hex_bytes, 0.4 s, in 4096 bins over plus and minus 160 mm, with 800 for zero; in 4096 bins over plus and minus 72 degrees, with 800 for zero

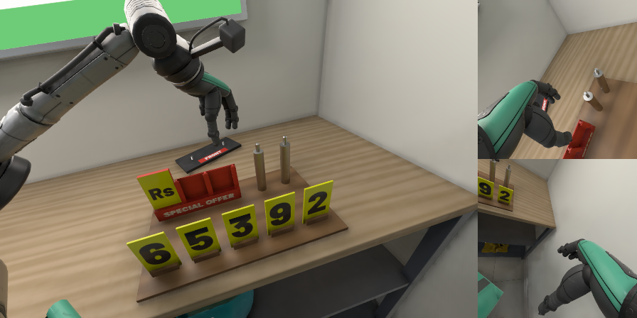R 313 83 -132, 0 100 0, 33 0 94, 96, tips 15 -12 123, 21 106 124, 4 106 125, -13 107 122, -28 104 102. L -56 162 378, 0 100 0, -35 0 -94, 66, tips 15 -6 124, 23 -88 126, 6 -87 125, -10 -40 66, -21 -39 60. Base. Head 30 18. Camera 357, -8 53 84, 99 14 0

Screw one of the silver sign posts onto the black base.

800800800800800800000800800800800800800800800800800800800800800800A6F6928B78008058C14F8800800800800800800800800800800800800800800800800800800800800
